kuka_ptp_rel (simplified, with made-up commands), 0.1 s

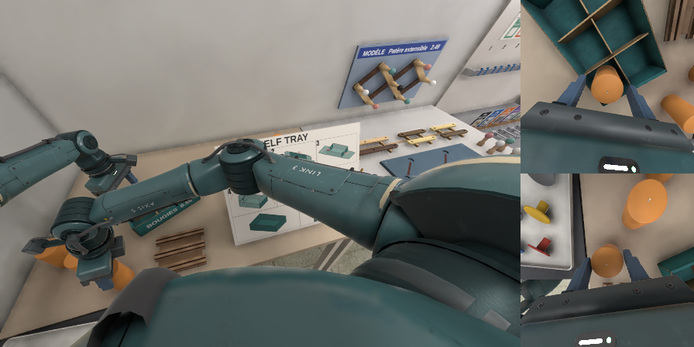R joints 72 -15 -96 65 -103 65 -8, 393 221 924, 1 29 -96, 100 -2 0, 56. L joints 82 14 -105 38 106 -74 82, 611 161 925, -6 -11 -99, -86 50 0, 73. Torso joints 489. Base. Head -28 47. Camera 100 -37 1417, 61 -32 -73, -46 -89 0

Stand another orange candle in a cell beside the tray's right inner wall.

R: GRIP(43.2)
L: GRIP(76.0)
